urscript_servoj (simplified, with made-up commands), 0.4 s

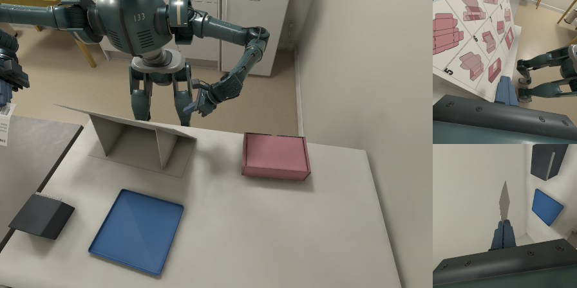R joints 127 58 -114 113 51 -34 -15, 586 -188 353, 89 34 -29, -33 8 -94, 0. L joints 72 74 -71 100 133 -76 106, 421 256 157, -5 -77 -64, -100 6 0, 0. Torso joints 329. Base. Camera 953 396 738, -55 -3 -83, -4 100 -1
right: servoj([2.2186, 1.0101, -1.9929, 1.9799, 0.8981, -0.6000, -0.2684])
right: rq_move(254)
left: servoj([1.2529, 1.2962, -1.2326, 1.7410, 2.3248, -1.3202, 1.8425])
left: rq_move(255)
set_torso([0.329])
set_base([0.000, 0.000, 0.0000])

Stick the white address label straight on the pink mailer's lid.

right: servoj([2.2179, 1.0101, -1.9933, 1.9786, 0.8982, -0.5990, -0.2688])
left: servoj([1.2531, 1.2947, -1.2327, 1.7400, 2.3244, -1.3202, 1.8432])
set_base([0.003, 0.042, 0.0010])
